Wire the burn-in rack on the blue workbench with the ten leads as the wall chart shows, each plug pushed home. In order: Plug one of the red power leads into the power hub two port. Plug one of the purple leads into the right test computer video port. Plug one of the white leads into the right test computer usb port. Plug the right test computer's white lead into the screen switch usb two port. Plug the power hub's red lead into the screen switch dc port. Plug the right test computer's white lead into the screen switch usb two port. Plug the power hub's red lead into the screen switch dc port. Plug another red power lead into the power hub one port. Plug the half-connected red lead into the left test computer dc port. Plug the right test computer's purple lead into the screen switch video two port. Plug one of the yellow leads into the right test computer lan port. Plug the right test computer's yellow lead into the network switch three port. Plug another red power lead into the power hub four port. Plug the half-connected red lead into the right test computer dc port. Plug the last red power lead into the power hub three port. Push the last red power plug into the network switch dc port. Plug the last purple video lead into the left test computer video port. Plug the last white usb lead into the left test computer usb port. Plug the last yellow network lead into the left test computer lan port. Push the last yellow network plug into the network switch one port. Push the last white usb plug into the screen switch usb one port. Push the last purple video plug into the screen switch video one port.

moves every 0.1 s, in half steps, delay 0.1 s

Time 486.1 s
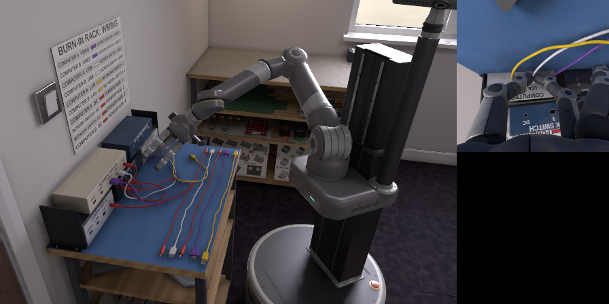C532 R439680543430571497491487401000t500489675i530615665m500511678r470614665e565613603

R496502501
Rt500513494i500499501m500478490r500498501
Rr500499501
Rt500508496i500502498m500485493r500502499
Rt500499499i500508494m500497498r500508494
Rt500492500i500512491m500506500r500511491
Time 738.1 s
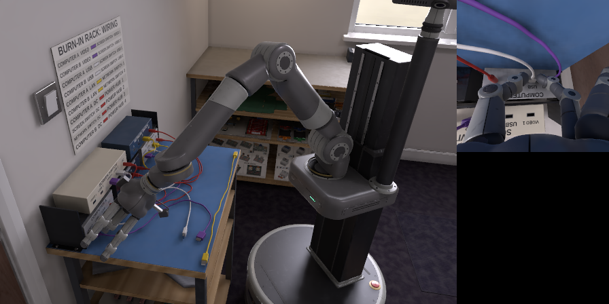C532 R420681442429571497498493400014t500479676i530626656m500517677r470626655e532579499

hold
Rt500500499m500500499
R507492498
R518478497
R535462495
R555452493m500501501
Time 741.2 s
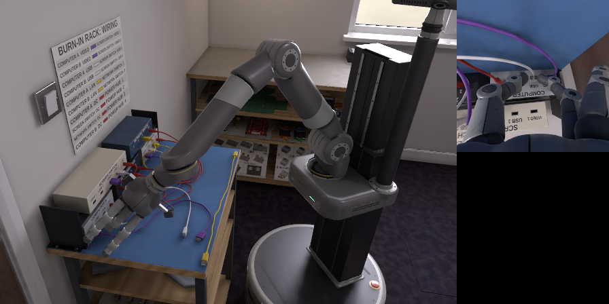C532 R423680443430571497491487401017t500479675i530618663m500519678r470623659e535577498

R500500500
hold
Rt500503500m500496500
Rt500504500m500495500
Rm500495500
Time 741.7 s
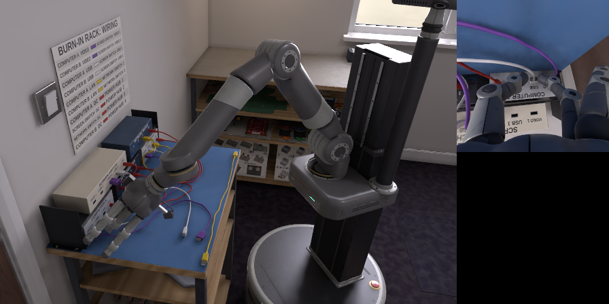C532 R423680443430571497491487401014t500480675i530619662m500517678r470625657e535577498

Rt500504500m500495500
Rt500504500m500495500
Rt500504500m500495500
Rt500504501m500501500
Rt500504500
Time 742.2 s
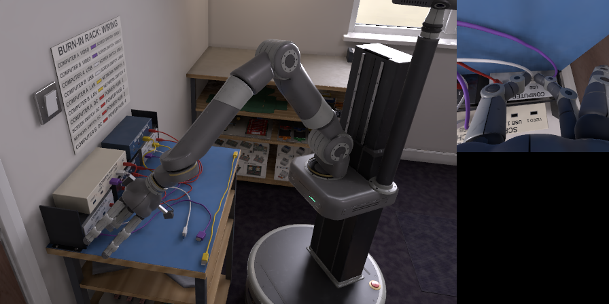C532 R423680442430571497491487401003t500485676i530619662m500512679r470625657e535577498

Rt500506498i500505495m500487495r500499501
R500500500t500519490i500502498m500466482r500494505
Rt500530481i500499501m500450466r500493506
Rt500534478i500496503m500447460r500492506
Ri500495504r500492506
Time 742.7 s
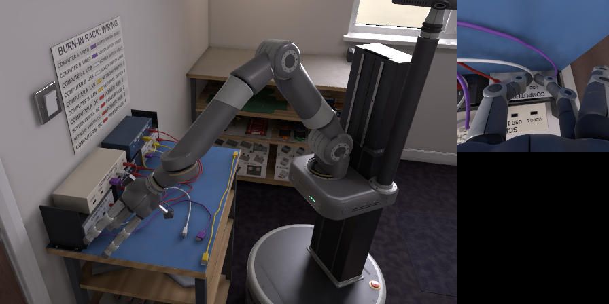C532 R423680442430571497491487401000t500488675i530616664m500511678r470618662e535577498

R495500503i500494504r500492506
R491500501i500494504r500492505
R487500502i500495503r500492505
R482500504i500494504m500448461r500492505
R480500504i500494504r500492505
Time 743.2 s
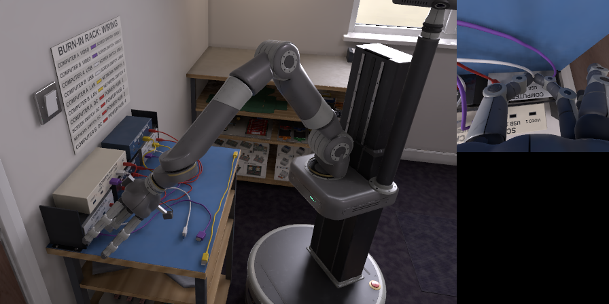C532 R422681442430571497492487401000t500489675i530608670m500510678r470607670e534578498

R477500505i500495503r500492505
Ri500498501r500493504
hold
Rt500532480i500499500r500498501
hold
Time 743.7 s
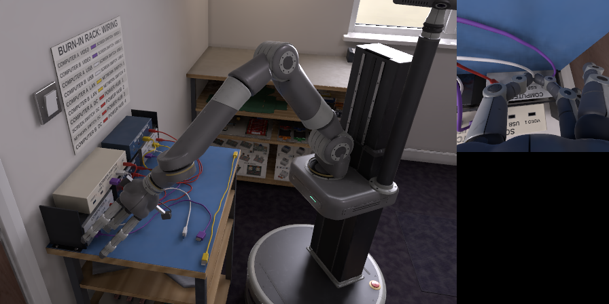C532 R422680441430572497491487401000t500489674i530602673m500510677r470597676e534579498

R481502506i500498501
R490500505i500496502
R498498506
R499500504
hold
Ri500498501r500499500
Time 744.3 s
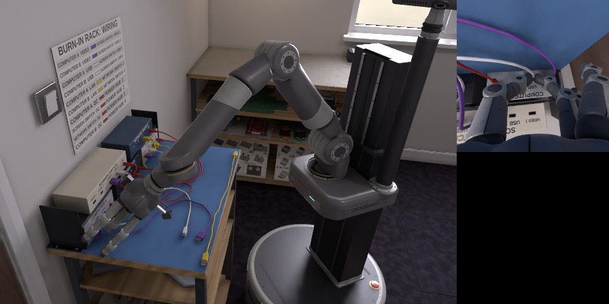C532 R422680442430571497491487401000t500489674i530598675m500510678r470597676e534578498

R496500505
Ri500499500m500449462
Rt500523486i500507496m500460474r500508496
Rt500506496i500520488m500485492r500517490
Rt500493501i500523485m500505500r500522486
Rt500492501i500520485m500508500r500519486
Rt500492502m500508501r500513490
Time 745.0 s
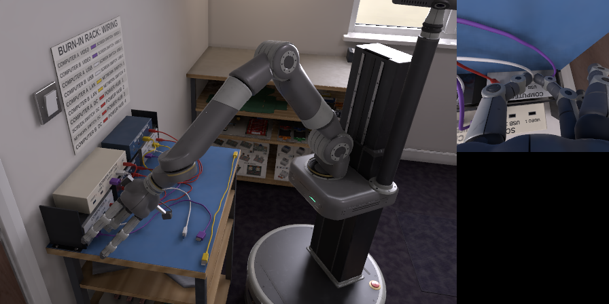C532 R422680442430571497491487401007t500484675i530619662m500514677r470617663e535578498

Rm500506501r500508494
Rt500498501m500502501
R503498499m500499500
R513486498t500501500
R527470494
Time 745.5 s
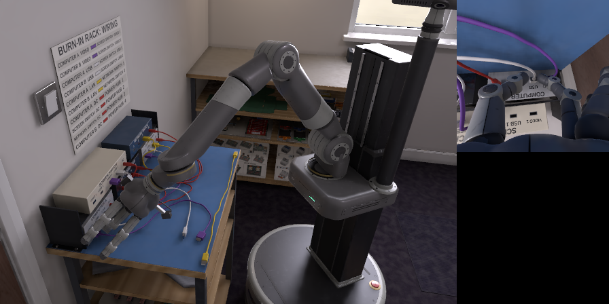C532 R422680442430571497491487401016t500479676i530625657m500518678r470625657e536577498

R545456492
R558452492501500498500
R559444492504502487500e534474526
R554438490508504475500e516486528
R540442492509506465500
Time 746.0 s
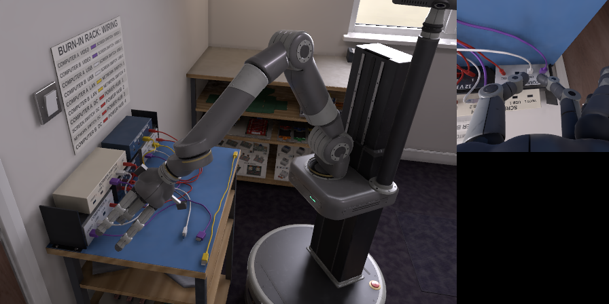C532 R436667440434575499490490401014t500480676i530625657m500518678r470625657e545570503

R530450491509506459500
R520462492508506465500
R512474496504504474500
R505486497503502486500
R500496500
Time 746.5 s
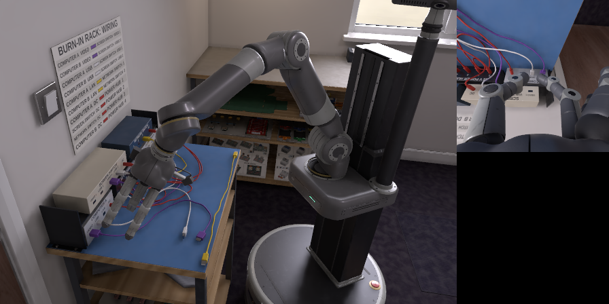C532 R443656438458590506485500401014t500480676i530625657m500518678r470625657e541573503

hold
hold
hold
Rt500491503m500509503
Rt500470508m500531507
Rt500444505m500555504
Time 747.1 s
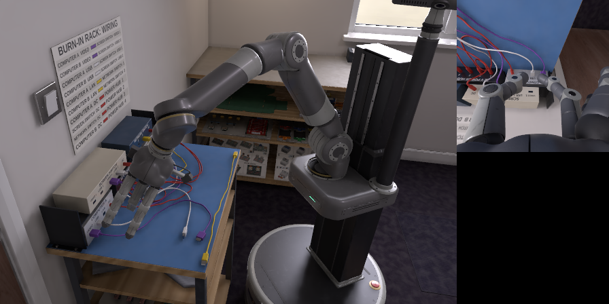C532 R443656438458591507484500401050t500464682i530625657m500537684r470625657e541573502

Rt500437497m500560497
Rt500453493m500543493
Rt500474492
hold
hold
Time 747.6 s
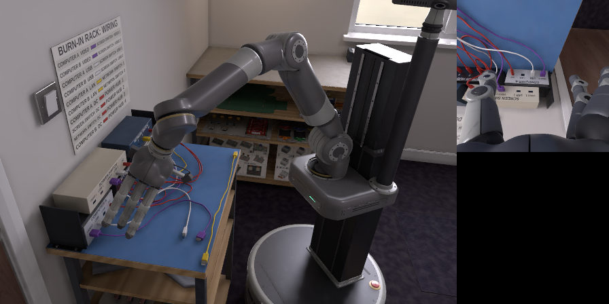C532 R443656438458590507484500401153t500410677i530625657m500590678r470625657e541573502

R510500516499508497500t500501499m500498500
R520502534497514495500t500510500m500489500
R531502552497520495500t500511500m500489500
R539502566498526493500t500510499m500490499
R543502573496530492500t500508499m500490499
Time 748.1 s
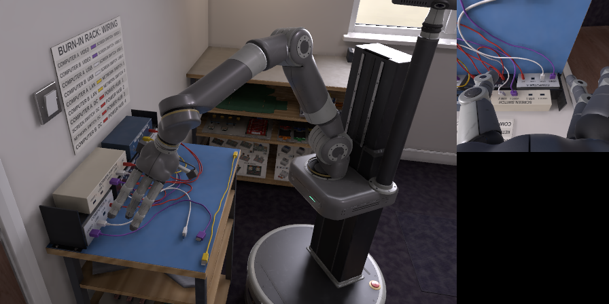C532 R450656449463592511469499405134t500420676i530625657m500578679r470625657e547569506

R544502576494532492500t500507499m500489499
R544502576494532492500t500506500m500489500
R544502576494530492500t500506500m500488500
R546504576494530492500t500507500m500487500
R546504578494532492500t500508500m500488500
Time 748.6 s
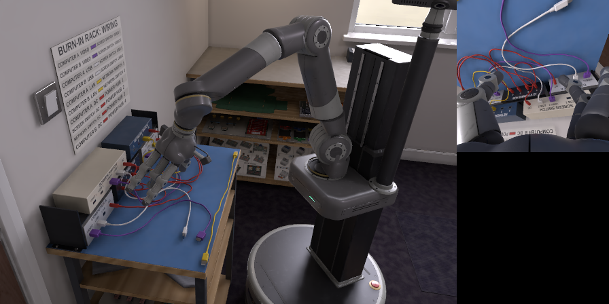C532 R463657470472595515443496418107t500430676i530625657m500559678r470625657e560563513

R544504576494532492500t500509500m500488500
R544504578494530494500t500509500m500488496
R546506576492530493500t500509500m500488491
R546508576492532493500t500509500m500487484
R544510578493532496500t500510500m500488487
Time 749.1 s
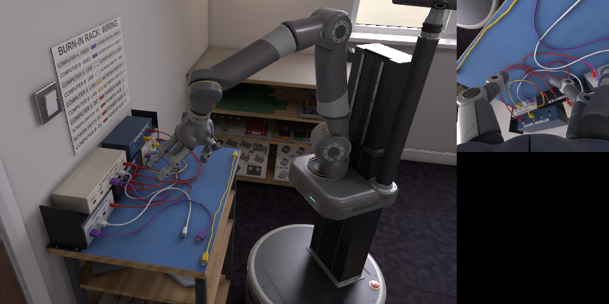C532 R475659492482597514421494439074t500441676i530625657m500539668r470625657e575559516

R544512578493530496500t500510500m500489492
R546512576491530495500t500511494m500490497
R546514576491530495500t500512489m500490499
R546514576492530497500t500512484m500489499
R544516576492530497500t500512487m500495500
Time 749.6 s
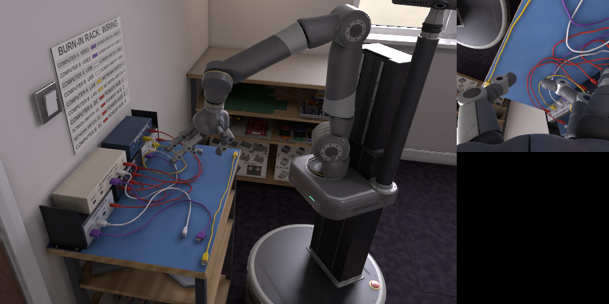C532 R488663513488599510407492465040t500460666i530625657m500522660r470625657e588558517

R544516578492530499500t500509492m500495500
R544516578492530499500t500507497
R546516576492530499500t500506499
R546516576492530499500t500505500
R546516576494530500500t500507500
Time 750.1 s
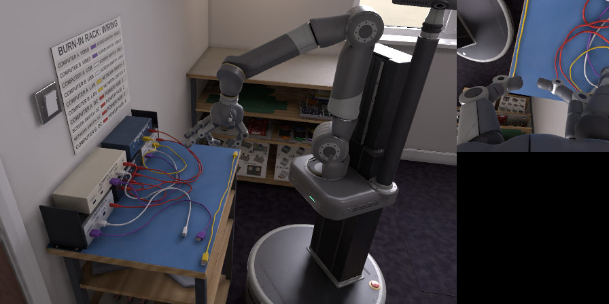C532 R502668536490599504401490497023t500472658i530625657m500518660r470625657e597558516

R543518573493528502500e514500490
R535528558493524502500t500505500
R526538542497516501500t500505500
R512538521500508500500t500501500
R503530505t500502499i500498502m500495498r500498501
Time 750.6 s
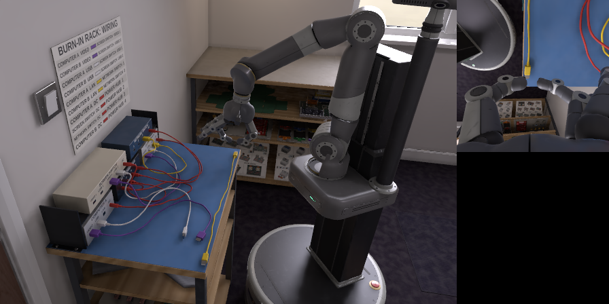C532 R509676548489599501402489514017t500478658i530625657m500517660r470625657e597558516

R500518500t500502500i500500501m500500499r500499500
R500506500t500503499i500499501m500497498r500499501
Rt500502500i500500499m500502501r500502499
Ri500501499
Ri500503497
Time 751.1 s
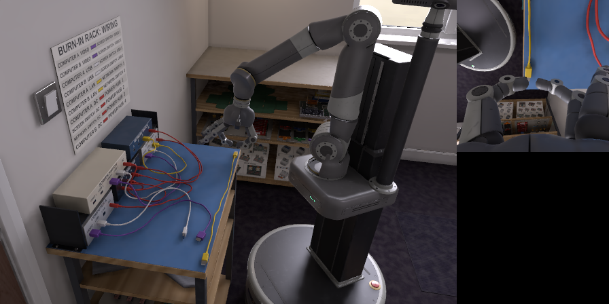C532 R509678548489599501402489514013t500480658i530621660m500517660r470625657e595558516

Ri500503497
Ri500504496
Ri500503497
R501502498i500503497
R500512481
R498524461i500503497
R499532453i500503497
R499536458500502500500i500503497
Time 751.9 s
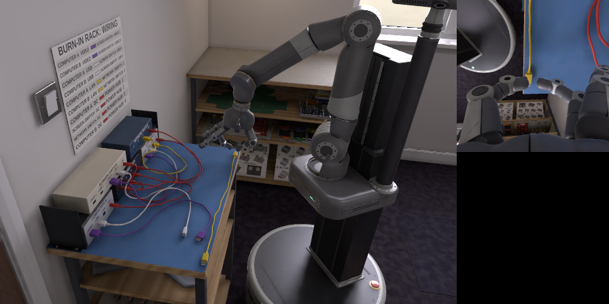C532 R509682542489599502402489514014t500480658i530618663m500517660r470624657e594558517

R499536472i500503497
R499534489
R501520498
hold
hold
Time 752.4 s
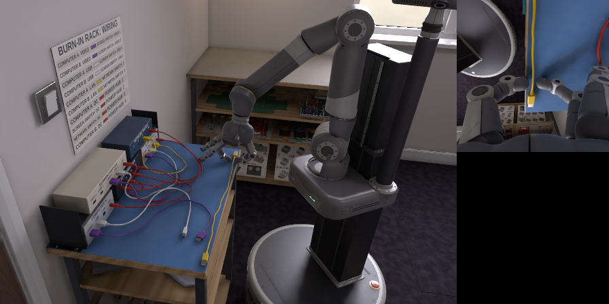C532 R509689538490599502402489515013t500481657i530616665m500517660r470624657e590558518

R500504500
R500506500t500499502
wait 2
Rt500503502i500509492m500495500
hold
Rm500495500
Rt500503501m500495500
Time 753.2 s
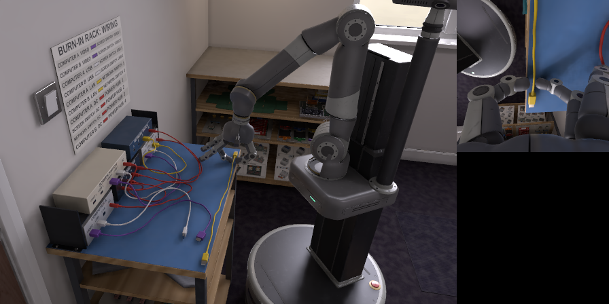C532 R509689537490599502402489515007t500483657i530619662m500513660r470624657e590558518

Rm500495500
Rt500503501m500495500
Rt500503501m500495500
Rt500504501m500495500
Rm500495500
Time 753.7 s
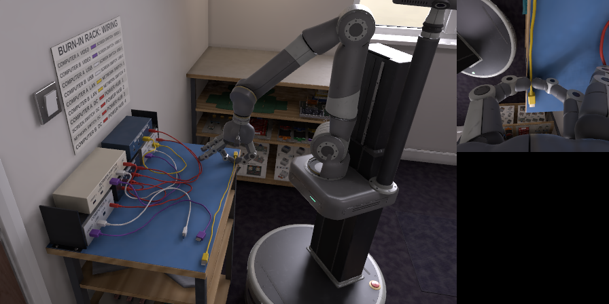C532 R509689537490599502402489515000t500484658i530620661m500507661r470624657e591558518

Rt500501500i500504496m500497498
Rt500503499i500502498m500494497r500498502
R496508501t500505498i500498502m500492495r500493506
Ri500494504m500492495r500490508
Ri500493505r500491507
Ri500494505r500492506
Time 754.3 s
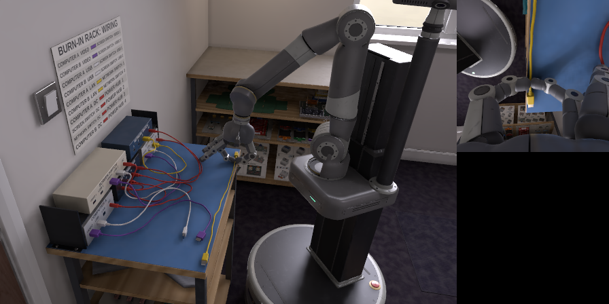C532 R509689537490599502402490515000t500484656i530613666m500505659r470615665e590558518

Ri500492505r500492505
Ri500492505r500492505
R496492501i500493504r500492505
R496470501i500493504r500492505
R497448501
